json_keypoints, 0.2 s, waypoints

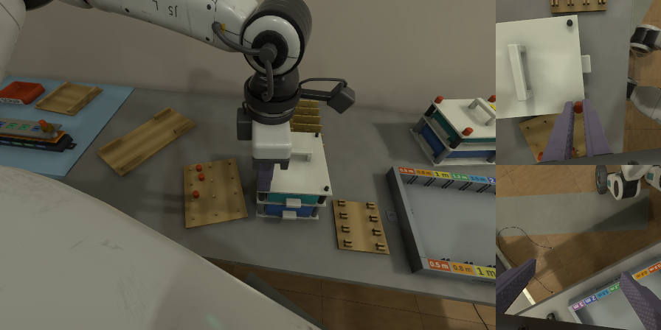R 329 -425 218, 0 0 -100, 30 95 0, 128. L 368 129 136, 0 0 -100, -88 -47 0, 14. Base. Head 29 52. Camera 136 36 495, 55 30 -78, 48 -88 0
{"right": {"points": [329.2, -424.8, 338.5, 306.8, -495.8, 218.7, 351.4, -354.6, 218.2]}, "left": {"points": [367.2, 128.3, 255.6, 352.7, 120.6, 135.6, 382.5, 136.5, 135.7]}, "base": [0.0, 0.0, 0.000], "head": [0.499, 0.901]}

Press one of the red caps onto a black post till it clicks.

{"right": {"points": [329.6, -424.7, 338.4, 307.1, -495.7, 218.7, 351.7, -354.6, 218.1]}, "left": {"points": [367.4, 128.6, 253.6, 346.1, 117.3, 133.6, 389.2, 140.3, 133.7]}, "base": [-0.1, 0.0, 0.000]}
